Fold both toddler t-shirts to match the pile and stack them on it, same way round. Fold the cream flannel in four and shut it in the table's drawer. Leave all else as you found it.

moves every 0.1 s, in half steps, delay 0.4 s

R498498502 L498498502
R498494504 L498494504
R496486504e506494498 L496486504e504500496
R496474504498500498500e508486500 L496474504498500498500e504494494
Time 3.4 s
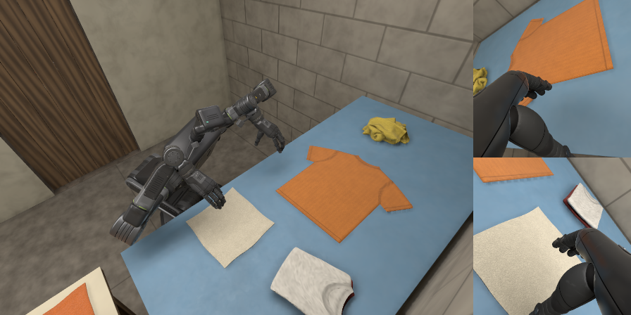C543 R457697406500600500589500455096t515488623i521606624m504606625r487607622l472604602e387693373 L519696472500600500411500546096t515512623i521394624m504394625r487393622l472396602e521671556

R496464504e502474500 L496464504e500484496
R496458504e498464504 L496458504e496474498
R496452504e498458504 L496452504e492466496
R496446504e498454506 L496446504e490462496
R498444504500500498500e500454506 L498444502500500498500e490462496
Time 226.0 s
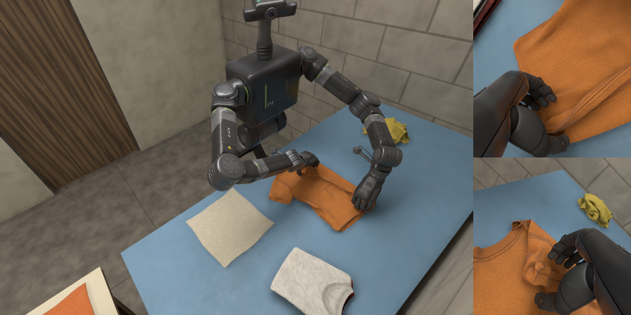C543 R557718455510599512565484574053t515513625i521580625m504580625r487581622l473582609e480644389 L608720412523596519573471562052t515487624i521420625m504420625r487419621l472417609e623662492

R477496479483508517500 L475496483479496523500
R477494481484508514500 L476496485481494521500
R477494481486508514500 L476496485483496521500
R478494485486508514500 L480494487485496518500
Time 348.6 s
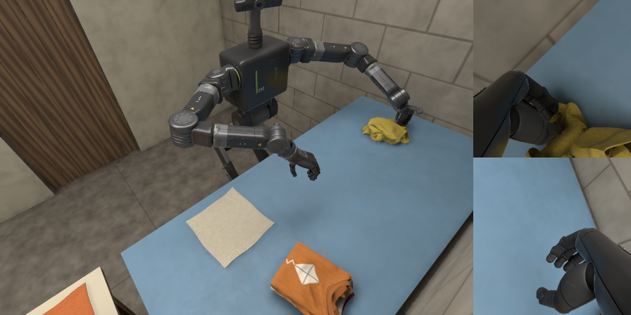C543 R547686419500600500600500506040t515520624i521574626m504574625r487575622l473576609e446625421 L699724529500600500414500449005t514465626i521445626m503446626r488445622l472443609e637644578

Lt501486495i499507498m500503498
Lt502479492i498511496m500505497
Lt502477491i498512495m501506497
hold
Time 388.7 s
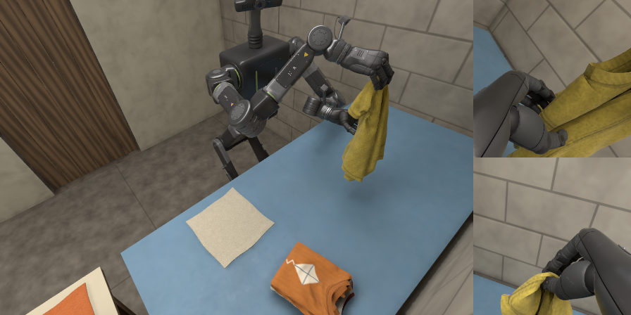C543 R600598429562579502556458429000t514536626i520550625m504550625r487547622l472549609e498621423 L601656441517510402402500483033t515478625i521430626m504429625r487428621l472426609e607686540

Lt500494500i500506500m500505500r500505500l500505500
Lt500494500i500506500m500505500r500505500l500505500
Lt500494500i500507500m500506500r500505500l500505500
Lt500494500i500507500m500506500r500505500l501505500
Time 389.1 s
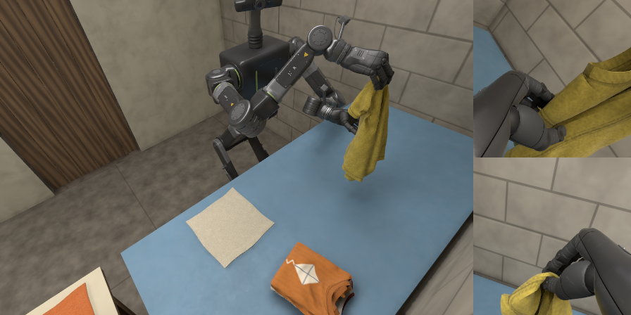C543 R600598429562579502556458429000t514536626i520550625m504550625r487547622l472549609e498621423 L601656441517510402402500483020t515472625i521438626m504435626r487435621l472432609e607686540

Lt500494500i500507499m500506500r500505500l501505500
Lt500494499i500507498m500506499r500505500l500505500
Lt500492499m500506499r500505500l500505500
Lt500491499m500506500r500505500l500505500
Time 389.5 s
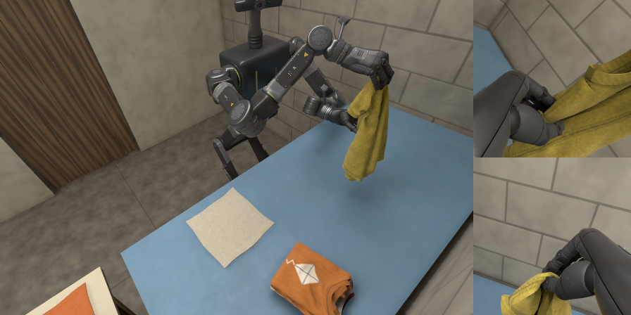C543 R600598429562579502556458429000t514536626i520550625m504550625r487547622l472549609e498621423 L601656441517510402402500483006t515465625i521445626m504442626r487441621l472439609e607686540

Lt500496499i499503499m500505500r500505500l500505500
Lt500492497i499506498m500501499r500505500l500505500
Lt501485495i499509497m500503498
Lt502479492i498512495m501504497
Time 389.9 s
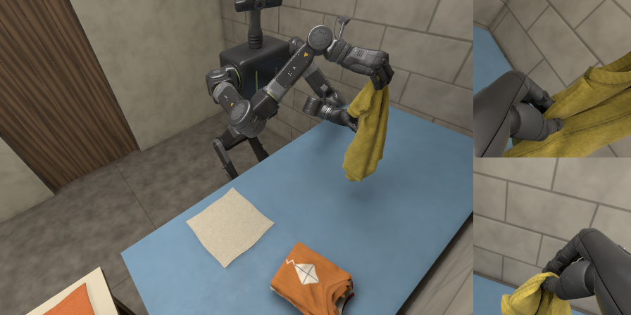C543 R600598429562579502556458429000t514536626i520550625m504550625r487547622l472549609e498621423 L601656441517510402402500483000t515462626i522448626m504449625r487447622l472445609e607686540

Lt502478492
hold
hold
hold
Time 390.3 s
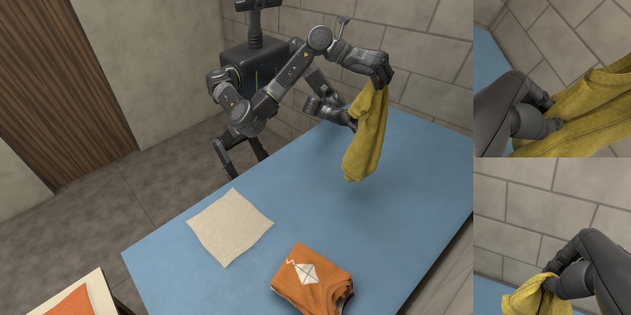C543 R600598429562579502556458429000t514536626i520550625m504550625r487547622l472549609e498621423 L601656441517510402402500483000t515461626i522448626m504450626r487453622l472451609e607686540

hold
hold
hold
hold
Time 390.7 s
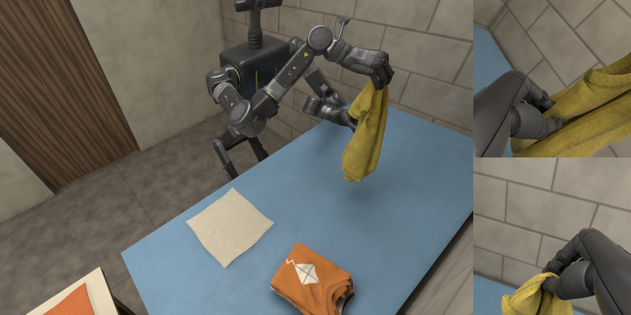C543 R600598429562579502556458429000t514536626i520550625m504550625r487547622l472549609e498621423 L601656441517510402402500483000t514461625i520447626m504450625r487453622l472451609e607686540

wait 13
L500498502
hold
hold
hold
hold
hold
hold
hold
hold
hold
Li500514495
hold
hold
hold
hold
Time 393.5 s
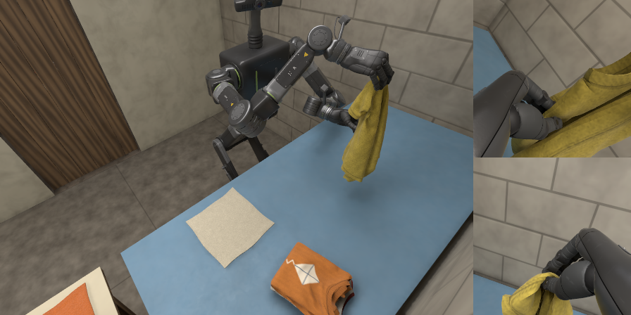C543 R600598429562579502556458429000t514536626i520550625m504550625r487547622l472549609e498621423 L601656441517510402402500483000t514461625i520447626m504450625r487453622l472451609e607686541

R494496498 L502494504504502496500
R488496492498502502500 L506490504508506494500
R484496489 L510488506512508492500
R484496487498502502500 L512486506512508490500
R481496483498502502500 L514484506514508490500
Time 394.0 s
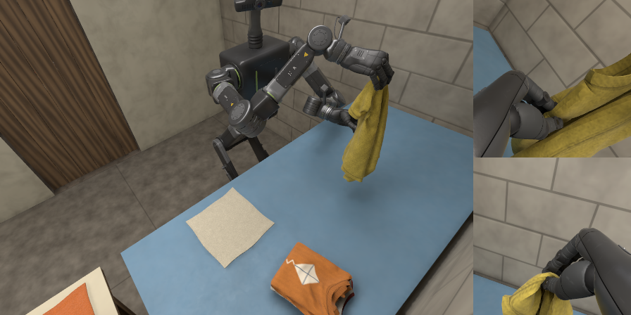C543 R600598428562579502556458429000t514536626i520550625m504550625r487547622l472549609e498621423 L601656441517511402401501483000t515461625i523449626m505450625r487453622l472451609e607686541

R479496481496502504500 L516482506516510488500e534470511
R477496479496502504500e478492493 L516480506518512487500e538466513
R475496479496502504500 L516478506518512485500e538464515
R475498479496502504500 L516474506520512485500
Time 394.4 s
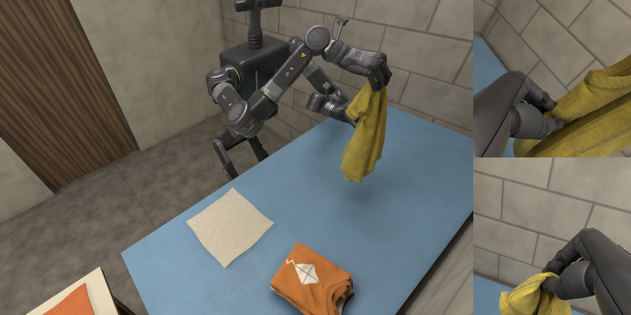C543 R597598425560580500556458428000t514536626i520550625m504550625r487547622l472549609e496621422 L603654442513518402401508489000t515461625i523449626m505450625r487453622l472451609e612683543

R473498477496502504500 L518472505521512483500
R473502477496502504500 L520470505521514483500
R471504477496504504500 L520468503521514481500
R473506477496504506500 L518466503523514481500
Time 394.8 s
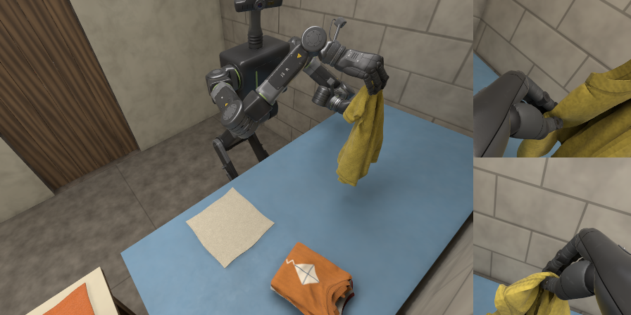C543 R592598420558581497556458429000t514536626i520550625m504550625r487547622l472549609e491619421 L607650443507529405402518498000t515461625i523449626m505450625r487453622l472451609e619676545

R473506477496504506500 L516462502523516481500
R473508479496502506500 L516460502523516481500e532440507
R473510479496502504500 L518460499525516481500e530438505
R473510479496502504500 L516460498525514481500e526438501
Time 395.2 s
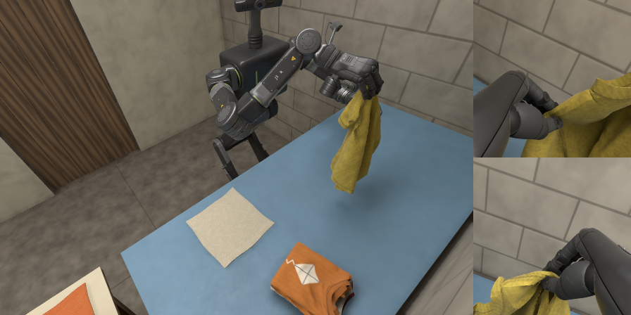C543 R587599415555583494556458428000t514536626i520550625m504550625r487547622l472549609e487620420 L611645443503543410405530511000t515461625i523449626m505450625r487453622l472451609e626667547

R475512479496504504500 L516458496525514481500
R477514481494504506500 L512456496523516481500
R479516483494504506500 L512456496523516481500
R480514485496502506500 L510454496523514481500
